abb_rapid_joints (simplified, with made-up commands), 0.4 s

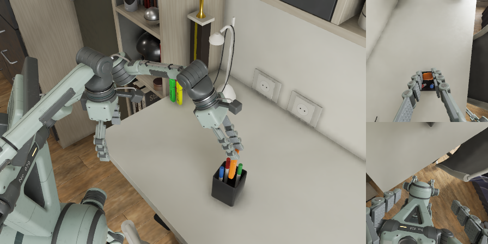R joints 155 17 -112 80 -30 104 -122, 406 -28 1118, 0 0 -100, 0 -100 0, 116. L joints 121 10 -89 50 97 -84 23, 731 8 1075, 50 -18 -85, -34 -94 0, 24. Torso joints 200. Camera 638 -619 1786, -5 71 -70, 100 8 0
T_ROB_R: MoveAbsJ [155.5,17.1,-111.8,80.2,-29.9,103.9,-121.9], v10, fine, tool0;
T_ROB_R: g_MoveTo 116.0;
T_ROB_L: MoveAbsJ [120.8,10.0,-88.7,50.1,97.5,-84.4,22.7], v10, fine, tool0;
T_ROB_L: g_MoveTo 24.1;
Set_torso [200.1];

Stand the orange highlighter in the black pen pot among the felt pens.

T_ROB_R: MoveAbsJ [155.5,17.0,-111.8,80.1,-29.9,104.0,-121.9], v10, fine, tool0;
T_ROB_L: MoveAbsJ [117.0,13.9,-90.4,59.8,95.4,-79.7,28.1], v150, fine, tool0;
T_ROB_L: g_MoveTo 16.1;
